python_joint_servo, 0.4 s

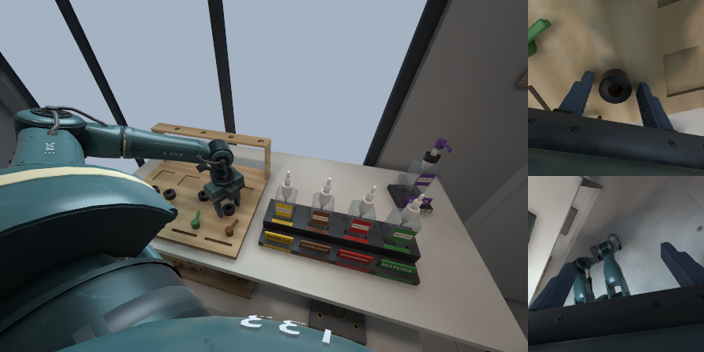R joints 141 75 -111 115 -66 110 -118, 339 -351 1151, 0 0 -100, -34 -94 0, 110. L joints 76 83 -101 110 -101 68 113, 357 416 834, 0 0 -100, 99 -11 0, 57. Torso joints 401. Base. Head 39 40. Camera 95 54 1338, 59 48 -65, 64 -77 0
right.servo_j([2.461, 1.304, -1.943, 2.001, -1.153, 1.920, -2.068])
right.gripper.move(0.110)
left.servo_j([1.328, 1.445, -1.755, 1.918, -1.756, 1.183, 1.970])
left.gripper.move(0.057)
torso.move(0.401)
base.move(0.000, 0.000, 0.000)
head.move(0.688, 0.706)

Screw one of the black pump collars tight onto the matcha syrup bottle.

left.servo_j([1.326, 1.446, -1.753, 1.921, -1.757, 1.184, 1.973])
left.gripper.move(0.014)
